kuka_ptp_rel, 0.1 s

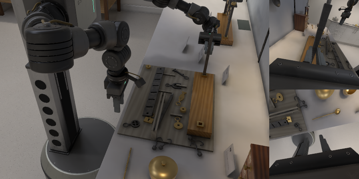R joints 123 56 -123 139 -74 8 -10, 365 -350 982, 0 0 -100, -1 -100 0, 36. L joints 74 28 -99 39 -14 74 -124, 679 181 936, -1 -98 -22, -100 1 -1, 14. Torso joints 728. Base. Camera 578 -1039 1647, -17 75 -64, 97 23 1

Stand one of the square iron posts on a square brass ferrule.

R: PTP_REL {A1 0.01, A2 -0.06, A3 0.02, A4 -0.01, A5 0.00, A6 0.04, A7 0.05}
L: PTP_REL {A1 -0.11, A2 -0.09, A3 -0.05, A4 -0.30, A5 0.12, A6 0.20, A7 0.00}
L: GRIP(0.0)
